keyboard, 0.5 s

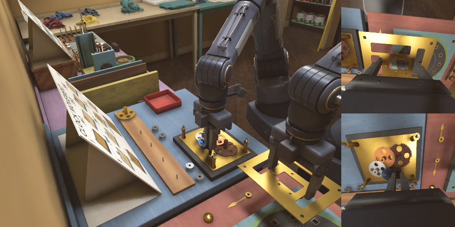R 89 487 578, 0 100 0, 49 0 -87, 11. L 241 449 400, 0 100 0, 50 0 -87, 88. Base. Camera 553, -3 55 83, 100 5 0

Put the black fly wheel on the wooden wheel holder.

R> r29 x11 L> x10
